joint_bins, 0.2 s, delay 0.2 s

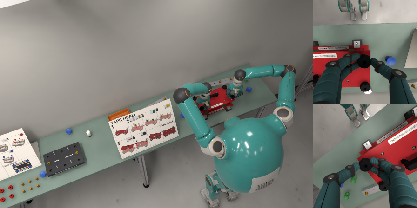R joints 92 64 -70 120 -83 89 -163, 390 -155 989, 0 0 -100, 52 85 0, 22, tips 0 -20 145, 12 19 146, -12 19 146. L joints 137 48 -123 115 -60 52 157, 388 92 987, 1 1 -100, 7 100 1, 22, tips 0 20 145, 12 -19 147, -12 -19 146. Torso joints 475. Base. Camera -490 720 2639, 52 -18 -83, -38 -93 -4

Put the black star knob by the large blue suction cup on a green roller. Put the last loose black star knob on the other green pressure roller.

126 128 128 129 126 125 153 14 128 128 128 128 128 128 128 128 128 123 129 131 128 123 129 108 14 128 128 128 128 128 128 128 128 128 128 128 128 128
